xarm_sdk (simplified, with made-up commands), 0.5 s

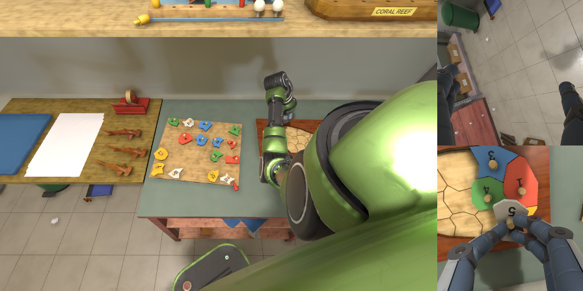R 468 -607 96, 2 4 -100, 63 78 4, 3, tips 0 -11 146, 12 12 148, -12 7 146. L 189 525 3, 59 14 -80, -72 -36 -60, 126, tips 0 75 145, 12 -74 147, -12 -74 147. Base. Head -32 56. Camera 94 -40 819, 47 -29 -83, -53 -85 0
right.set_servo_cartesian([467.6, -606.5, 96.0, 177.5, -0.4, 140.9])
right.set_gripper_position(23)
right.move_thumb(0.0, -10.8, 146.3)
right.move_index(11.5, 12.0, 147.6)
right.move_middle(-11.5, 7.3, 145.9)
left.set_servo_cartesian([189.3, 524.8, 2.7, -143.2, -6.4, -68.5])
left.set_gripper_position(850)
left.move_thumb(0.0, 75.2, 145.4)
left.move_index(11.5, -74.1, 146.5)
left.move_middle(-11.5, -74.1, 146.5)
base.move(0.0, 0.0, 0.0)
head.move(-31.9, 56.0)

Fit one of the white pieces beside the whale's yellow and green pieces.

right.set_servo_cartesian([460.6, -655.3, 60.8, 177.1, -0.6, 155.6])
right.set_gripper_position(0)
right.move_thumb(0.0, -8.0, 145.4)
right.move_index(11.5, 6.8, 145.8)
left.set_servo_cartesian([188.4, 524.9, 2.8, -143.2, -6.5, -68.5])
